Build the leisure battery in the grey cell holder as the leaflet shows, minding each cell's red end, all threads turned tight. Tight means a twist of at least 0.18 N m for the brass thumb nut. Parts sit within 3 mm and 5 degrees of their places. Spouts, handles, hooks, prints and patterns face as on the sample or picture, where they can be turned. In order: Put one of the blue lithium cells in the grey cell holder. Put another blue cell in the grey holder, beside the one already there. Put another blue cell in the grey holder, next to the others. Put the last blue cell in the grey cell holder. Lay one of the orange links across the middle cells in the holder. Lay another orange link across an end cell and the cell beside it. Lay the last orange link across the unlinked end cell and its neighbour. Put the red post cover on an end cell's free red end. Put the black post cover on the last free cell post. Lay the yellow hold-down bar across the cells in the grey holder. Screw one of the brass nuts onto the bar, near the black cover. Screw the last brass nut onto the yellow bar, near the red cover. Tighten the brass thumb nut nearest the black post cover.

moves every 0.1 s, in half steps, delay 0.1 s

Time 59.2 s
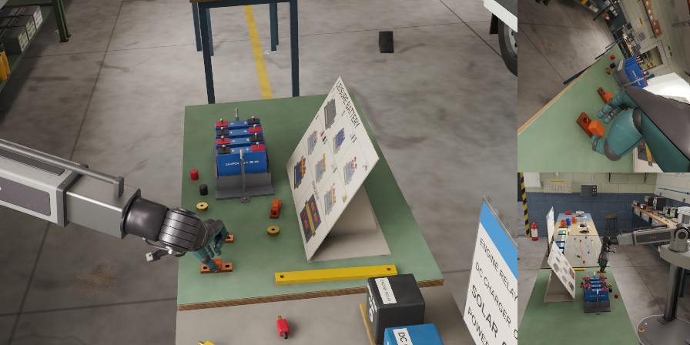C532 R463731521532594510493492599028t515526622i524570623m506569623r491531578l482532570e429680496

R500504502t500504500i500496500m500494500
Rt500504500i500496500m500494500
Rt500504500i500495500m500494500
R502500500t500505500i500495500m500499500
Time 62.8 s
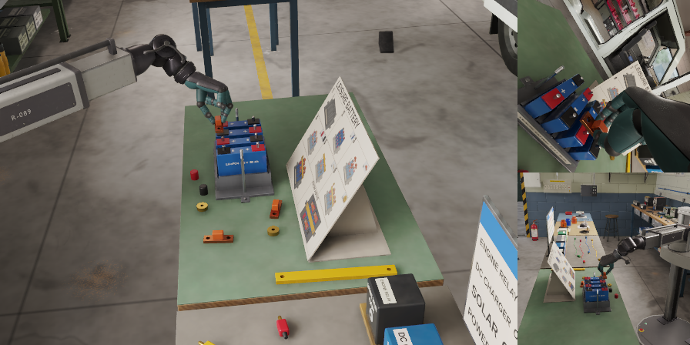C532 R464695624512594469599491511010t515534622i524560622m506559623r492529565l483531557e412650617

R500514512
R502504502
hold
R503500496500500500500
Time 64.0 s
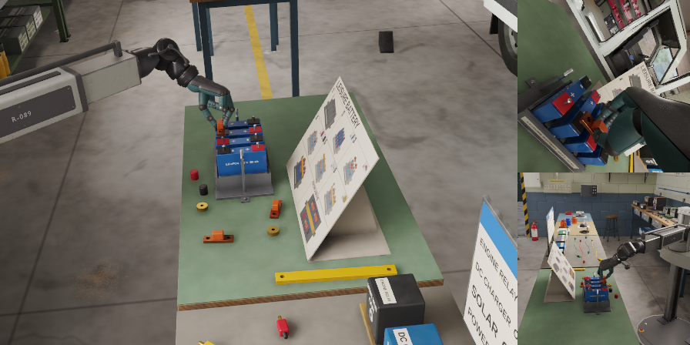C532 R465699625512594467599492514010t515534622i524560622m506559623r492529565l483531557e413653618

R507508493
R507508495
R504510499
R500512500
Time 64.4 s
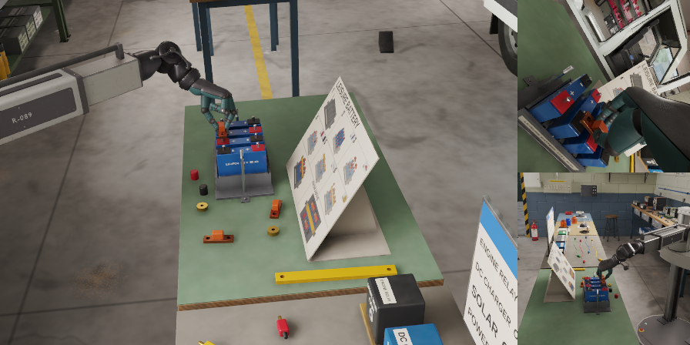C532 R466701624512594467599492514010t515534622i524560622m506559623r492529565l483531557e414654617

R500516500
R502520500
R502520500
R500520502
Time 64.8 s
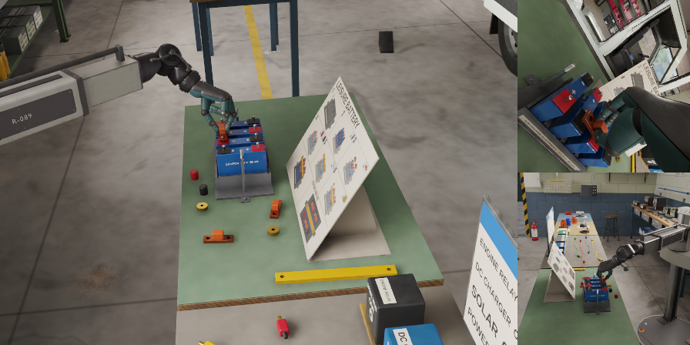C532 R466702624512594467599492514010t514534621i524560622m506559623r492529565l483531557e414656617

R502522502
R502526502
R502528500
R500524498
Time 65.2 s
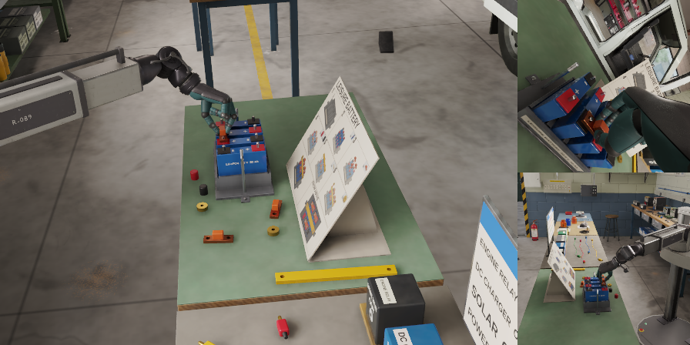C532 R466704625512594467599492514010t514535621i524560622m506559623r492529565l483531557e414657617

R500526498
R502530498
R502534498
R503538496
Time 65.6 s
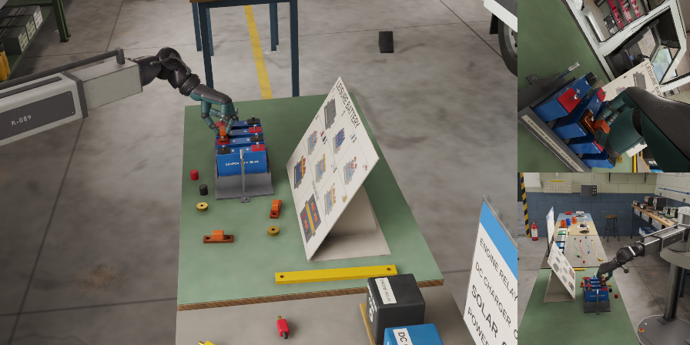C532 R466705625513594467599491514010t513535621i524560622m506560623r492529565l483531557e414658618

R504502501500500500500
R502502498500500502500
hold
hold
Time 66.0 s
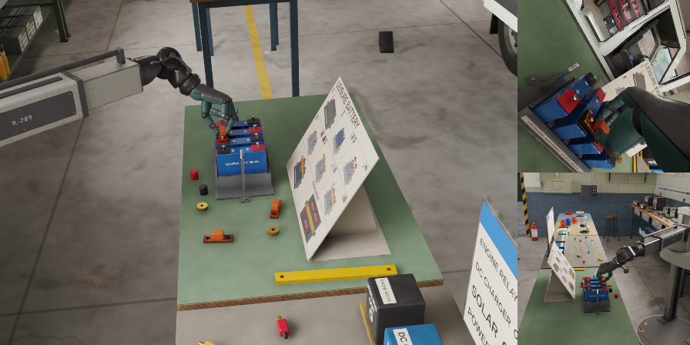C532 R466704625513594467599491514010t513535621i524560622m506560623r492529565l483531557e414658618

hold
hold
R501512496500500502500
R501518496
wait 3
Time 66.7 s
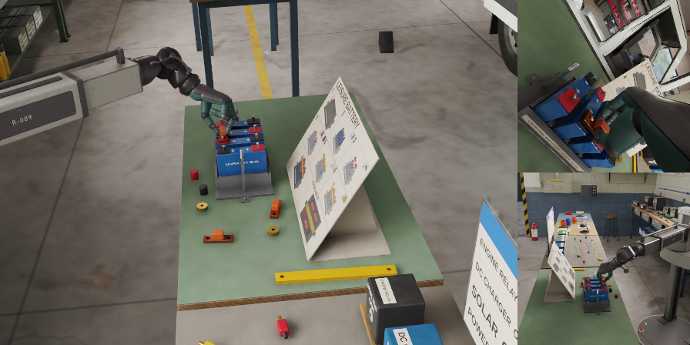C532 R465705625513594467599491514011t513535621i524561622m506561624r492529565l483531557e414658618

Rt503515495i498492498m499491496
Rt500503500i500499500m500498500r500500499
R503514496t500499500i500501500m500501500r500500501
Rr499500500
R503510496t500499500i501501500m500501500r500500499
R501502496i501502500m500501500r500500499
R501486494502498502500t501496499i501505500m500504499
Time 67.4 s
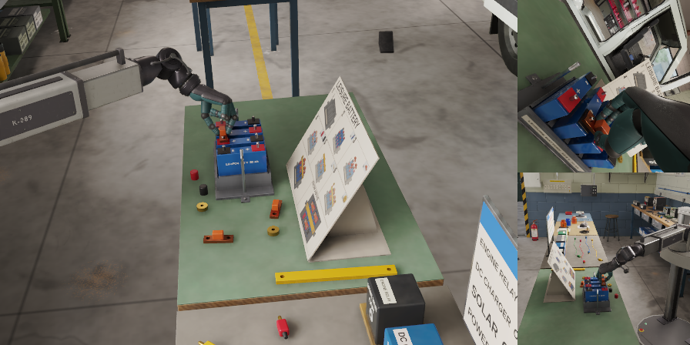C532 R466705624512594467599492514014t513532621i524562622m506562624r492529565l483531557e414658617

R502468488502494502500t501498499m500502499r500500502l500500502
R501452470506486503500t501495500i500506500m500506499r500500503
R498448447512474504500t501494501i499507501m500506500r500500505l500500508
R495466418518460503500r500500505l500500505
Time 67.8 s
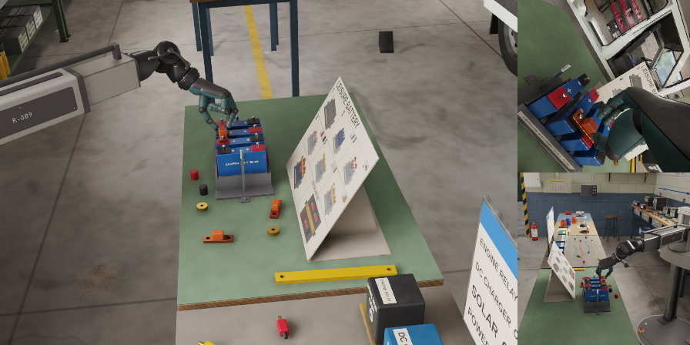C532 R465698621513595471598493520023t514529621i525568622m506567623r492529568l483531559e413652613

R496488398520450503500i499502500r499502508l500501508
R496510386520444501500i500499500r499502505l499501505
R501524383516442499500r499502505l499501504
R503534381511440496500l500501502
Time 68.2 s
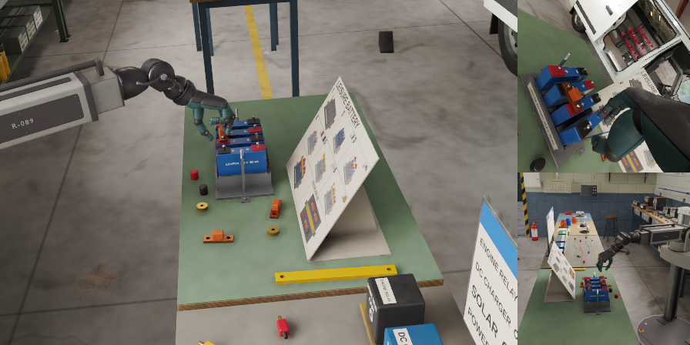C532 R464697597519598492581489557031t514525621i524571623m506571623r491531576l482532567e411651573

R505540381507440495500l500500503
R505546383501440494500
R504550387497442493500l500500502
R503552393493444493500
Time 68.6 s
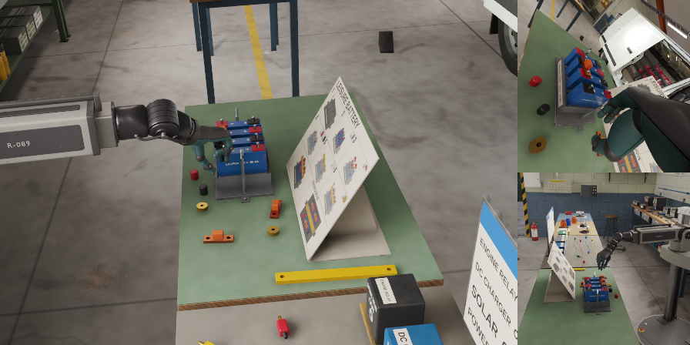C532 R465706573525597503550484585031t514525621i524571623m506571623r491531578l482532570e417660543

R500552401491446492500
R497550415491450492500
R493546428491456492500
R493542442491464492500
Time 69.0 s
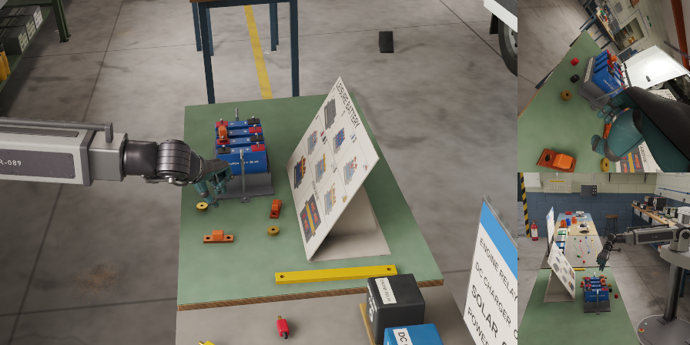C532 R464715556529595507520486597031t514525621i524571623m506571623r491531578l482532570e423666528

R495540457491472494500
R499536471492482497500
R499530484496490497500
R499518492498496500500
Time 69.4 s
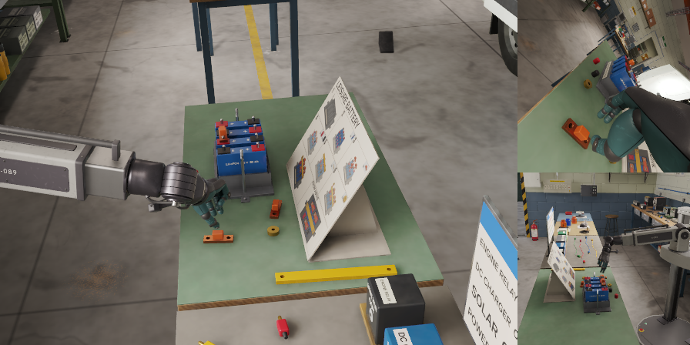C532 R463723547532594508501491600031t514525621i524571623m506571623r491531578l482532570e426673519

hold
hold
hold
hold
R502520502498498498500
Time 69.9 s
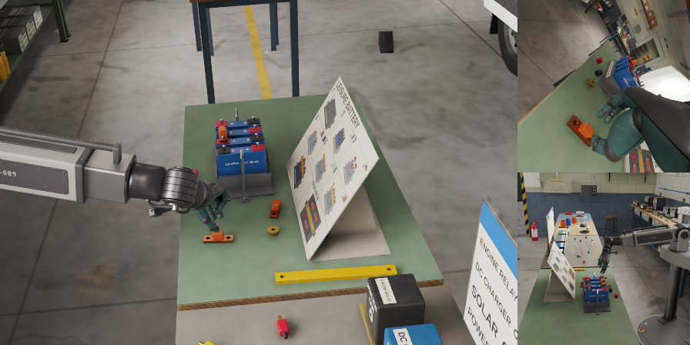C532 R463724547532595508501491600031t514525621i524571623m506571623r491531578l482532570e426673519

R500540500t501501501i500497500m500498500
R500544500t501504501i500494500m500494500
R502534500i500494500
R502522502t500505500i500494500m500494500
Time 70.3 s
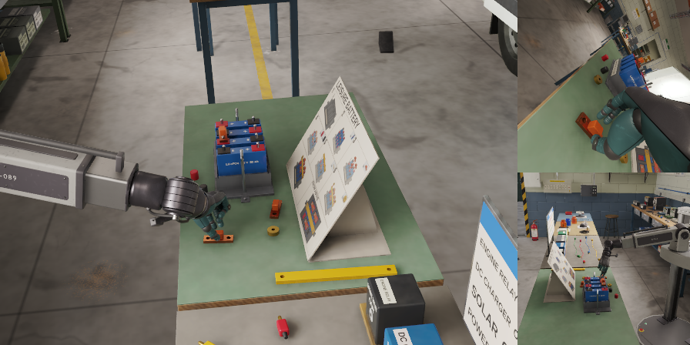C532 R463731547533594508500492600025t515527622i524567623m506567623r491531578l482532570e426678519

Rt500505500i500494499m500494500
Rt500505500i500494499m500494500
Rt500505500m500494500
Rt500501499i500502500m500498499
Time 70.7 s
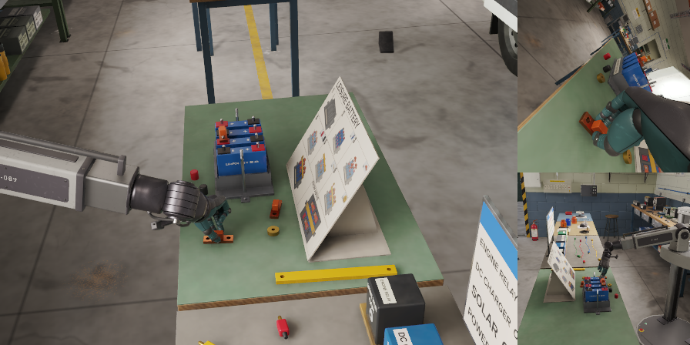C532 R463733547533594508500492600013t515531623i524560622m506560624r491531578l482532570e426681519

Rt501511496i499498499m500495497r500500498l501500500
Rt502520492i498493498m499491495r500499496l501499497
Rt503526489i498488497m499487494l502499496
Rt502524489r500499496
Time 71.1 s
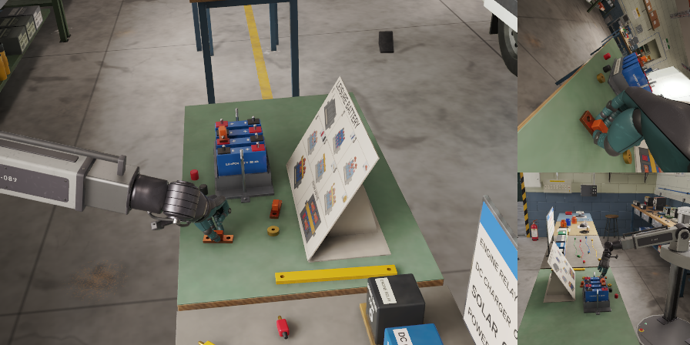C532 R463733547533594508500492600011t516534622i523561622m506559623r491531576l482531568e426681519

R502496500m499487494r500499496l502500496
R502492500r500499496l501499496
R501478504500504500500r500499496l501499496
R504462513500510502500r500499496l501499496
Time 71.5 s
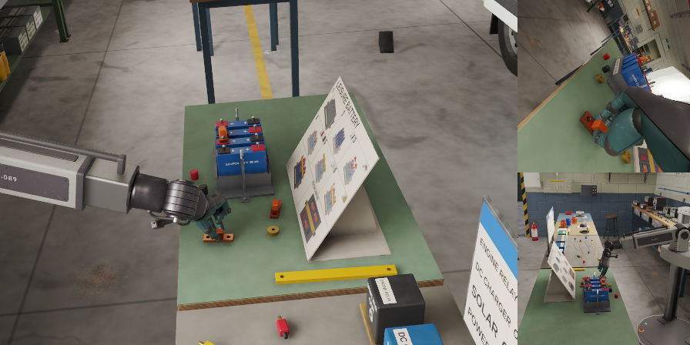C532 R463732547533594508500492600010t515534622i524560622m505559623r491529572l483530563e426680519

R508446528502520502500r500499496
R511436542501532504500r500499496l500500498
R515428561501544504500r500499496
R519424574503552505500
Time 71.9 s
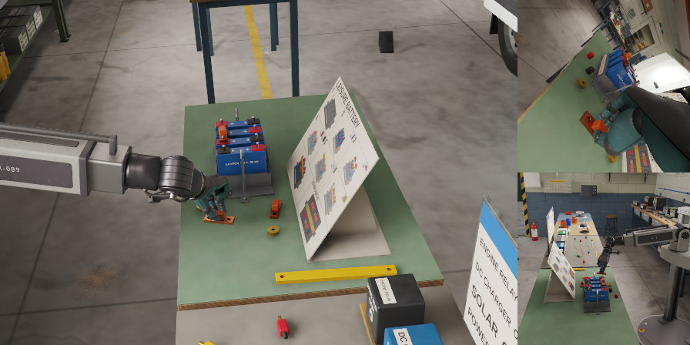C532 R465718555531595501523492597010t515534622i524560622m505559623r492528568l483530559e422668528

R523424585504558503500r500500496l500501499
R528426592502560502500
R531430596500558502500
R534434601498558500500
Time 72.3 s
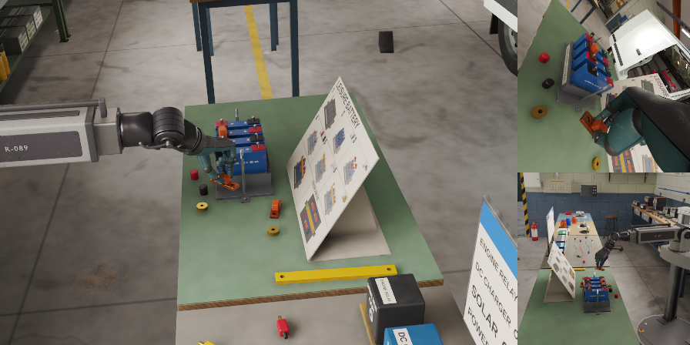C532 R469704571527596491556492582010t515534622i524560622m505559623r492528566l483531557e419658544

R538444605496558497500
R539454608496558497500
R542468604496556497500
R543482600496552497500
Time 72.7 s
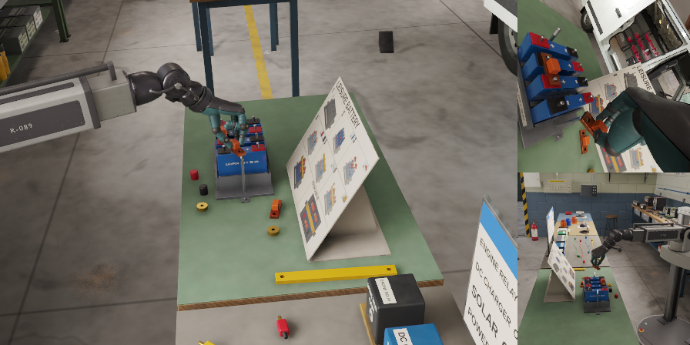C532 R478693594520595477587494549010t515534622i524560622m505559623r492528565l483531557e423647579

R538496589496546497500
R532506578496542497500
R526514563499534496500t501523490i498488497r500501498l501500500
R522520550499528496500
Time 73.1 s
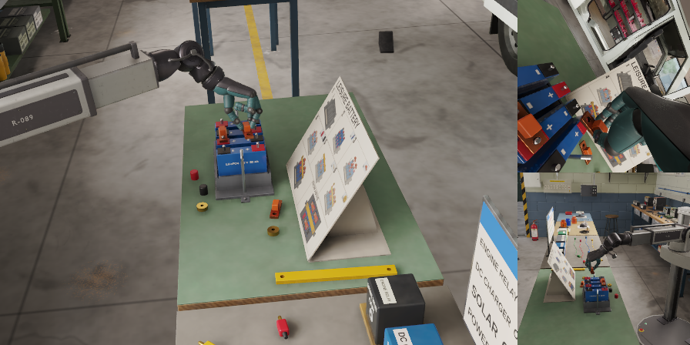C532 R484693611514594470597493521010t515534622i524560622m505559623r492528565l483531557e430648603

R515524533498518498500
R509526518498510500500
R503516505
hold
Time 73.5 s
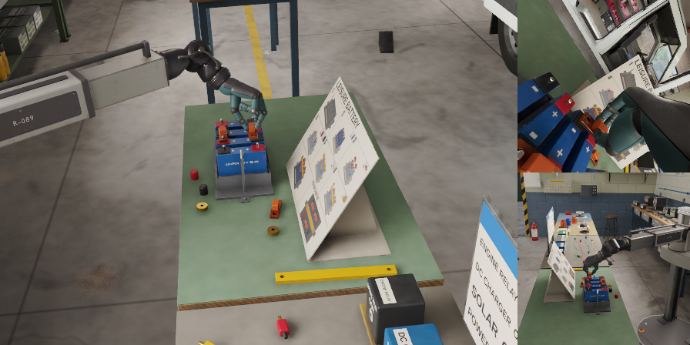C532 R486698615512594468599492512010t514534622i524559622m505559623r492529565l483531556e432651611

R502500500
hold
hold
R505500497502500500500
R507502495
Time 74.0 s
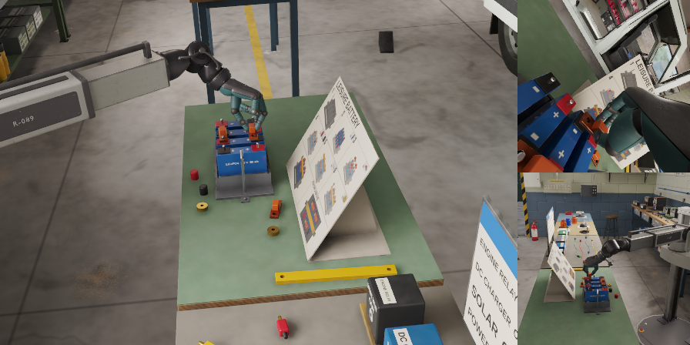C532 R486698616512594468599492512010t514534622i524559622m505559623r492529565l483531556e432652611

R509504495502502500500
R511506496502502500500
R511506494
R509506493
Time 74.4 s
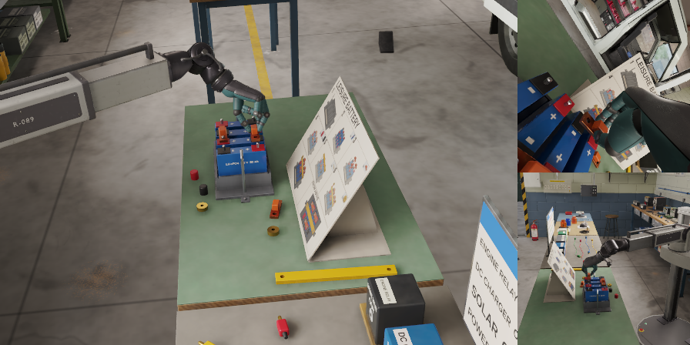C532 R488699615511595469599492511010t514534622i524559622m505559623r492529565l483531556e434653610

R507508493
R508508491
R505508493
R502510498
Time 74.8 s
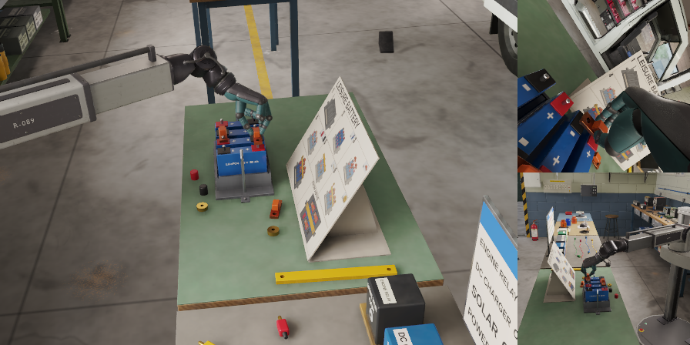C532 R489701613511595469599492511010t514534622i523559622m505559623r492529565l483531556e435654609

R500512500
R502514500t504524490r500500498
R502514500
R502514500
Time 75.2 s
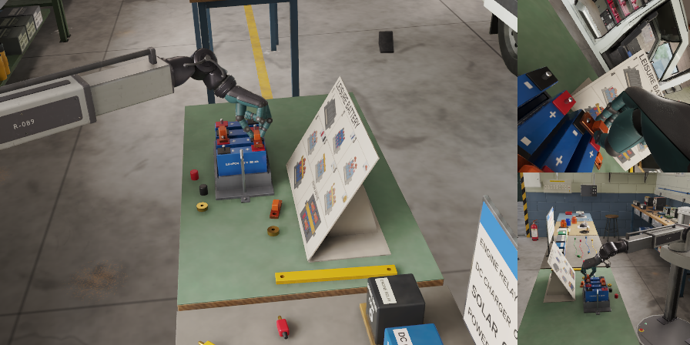C532 R489702614511594469599492511010t514534622i523559622m505559623r492529564l483531556e435656609

R502518498
R502522498
R502526498t505525489i498490497
R502526498
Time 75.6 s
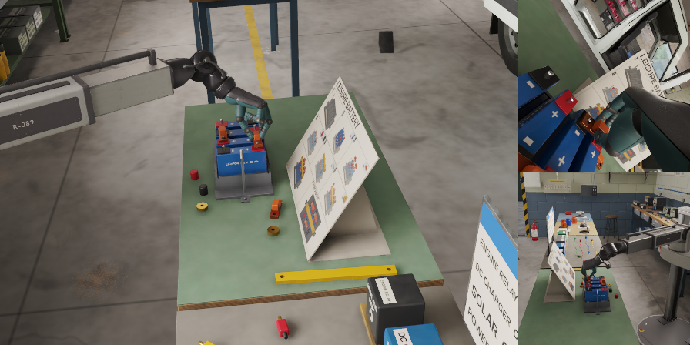C532 R489703614512594469599491511010t513534622i523559622m505559622r492529564l483531556e435657609

R502530498502500502500
R503534496
R503538496
R503540496
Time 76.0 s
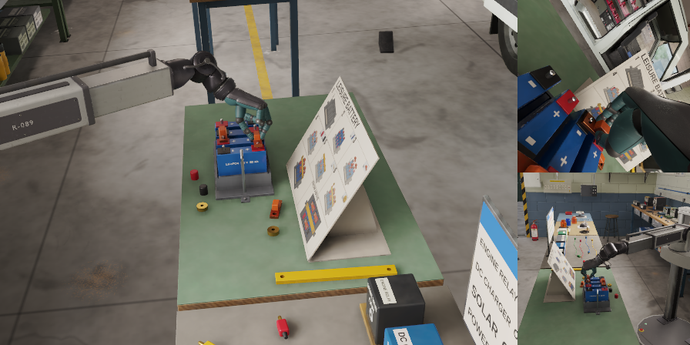C532 R489704614512595470599491511010t512534621i522559622m505559623r492529564l483531556e435658610

R504502499500500500500
R504502499500500502500
hold
hold
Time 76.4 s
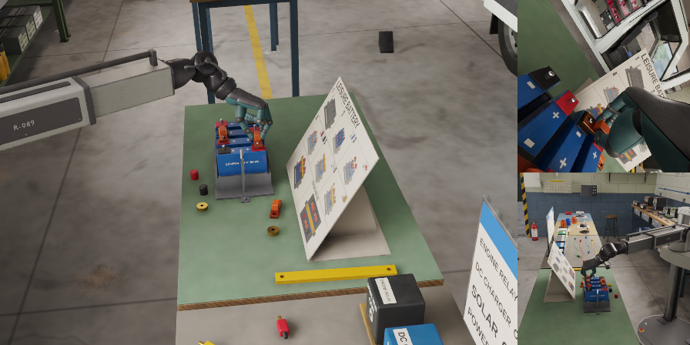C532 R489704614511595469599492511010t513534621i523559622m505559623r492529564l483531556e436657610

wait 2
R501512496t504524489i499490497
R501516496
R501518496
R503516496500500502500
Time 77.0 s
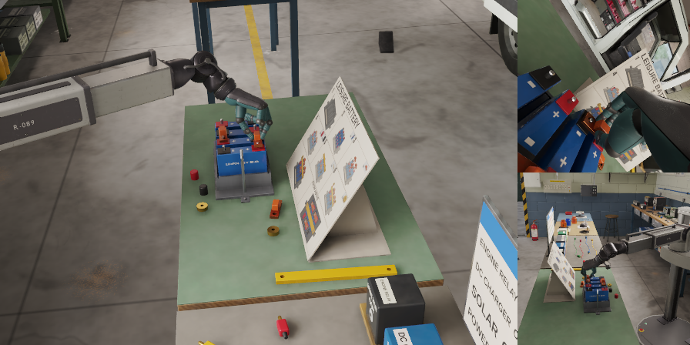C532 R489704614512595470599491511010t513534621i523560622m505559623r492529564l483531556e435657609

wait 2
Rt503512496i499495499m500493497r500500499
Rt500501500i500501500m500501500r499500500
R501514496t500499500r499500500
Ri500501500m500501500r500500499
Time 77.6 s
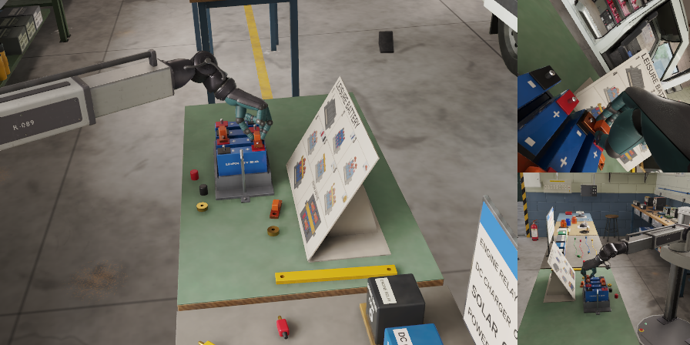C532 R489704614511595470599492511013t512533621i523561623m505561623r492528565l483531556e435657609

R503508496t500499500i500501500r501500500
R503504496t500499500i500501500m500501500
R502498498504500503500t500495500i500505500m500505500l500500501
R502492502510500504500t502494501i501506500r499501505l499500505
R501488504513500506500i501506500m501504500r499501506l500499507
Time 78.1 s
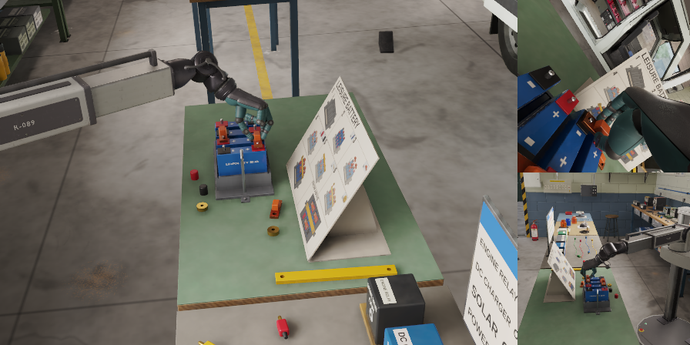C532 R489704614510596473599493511021t513529621i523565623m505565623r493529566l483531558e436656608

R499488506517502507500t502499501i501502500l500501509
R499492508521502507500r499502505l500501505
R501496508521500507500r499502505l500501503
R501496508519500507500r500501503l500501502
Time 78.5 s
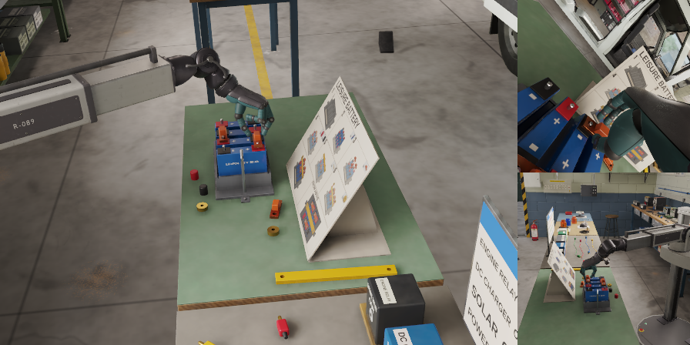C532 R489702616506599484599496509025t514527622i524567623m506567623r492530573l482531565e437653606

R501498506517500507500r500501503l500501502
R499498506515502506500l500501502
R501498504513502506500t501501500m500497499r500500502l500501505
R501498504510500504500t501505500i500496500m500494499
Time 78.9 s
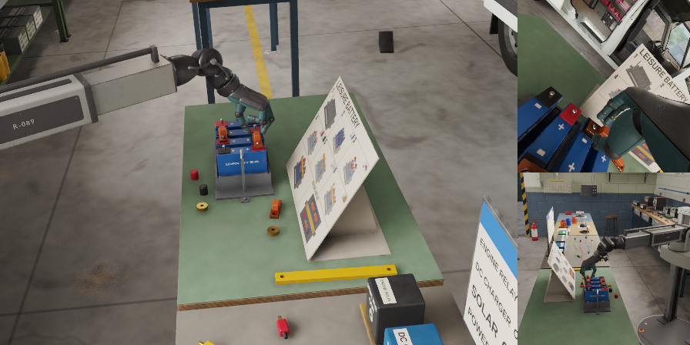C532 R488702618501600495600499508024t514528622i524567623m506567623r491532577l482532567e438652603

R502498502508500503500m500495500
Rt500504500i500496500m500496500
Rt500504500i500496500m500501500
Rt500504500i500496499
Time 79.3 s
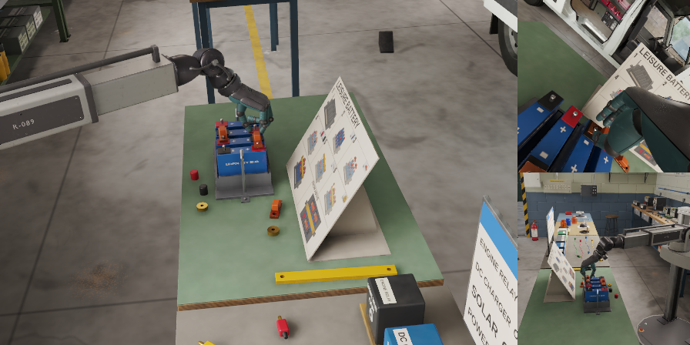C532 R488701619499600500600501508015t515533622i524563623m506563623r491531579l482532570e439651601

Rt500502499i499500500m500497499l500501500
Rt501509496i499497499m500491497r500499497l501500498
Rt502517492i499492498m500487495r500499496l501499496
Rt502520491i499489497m499487495r500499496
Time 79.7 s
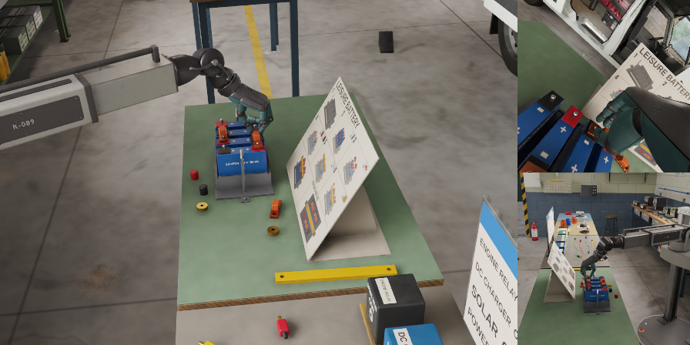C532 R488701619499600500600501508001t516543618i523558622m506559622r492531577l482532568e439651601

Rt502513494i499492498r500499496l501499496
Rt501505498i499495499m499492497r500499496l502500496
R496502497t500498502i499498499m500496499r500499496l502500496
R494506497t499487506i501503501m501504502r500501503l499501506
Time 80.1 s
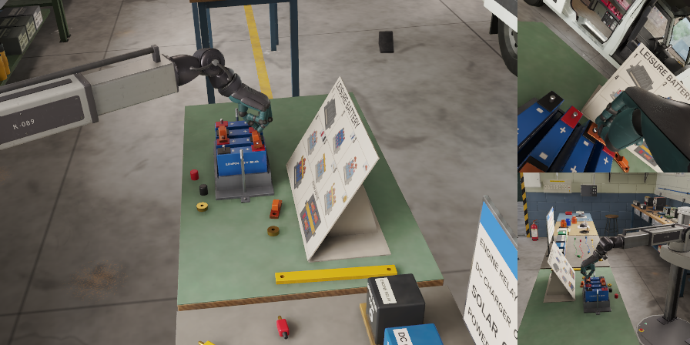C532 R488701619499600500600501508000t516548617i523556621m505556621r492530572l484531563e439651601

R492510499i501503501m501504502r500501503l499501507
R492512499m501503502r500501503
R494512499r499501502
R498514498t500499500l500501502
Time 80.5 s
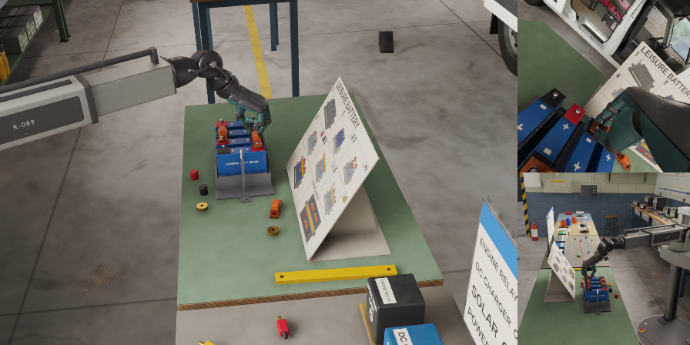C532 R487703619500600500600500508009t515536622i524559622m507562624r492531577l482532569e438652601

R500516498m500497499
R500522498
R498524500m500496499
R498524498
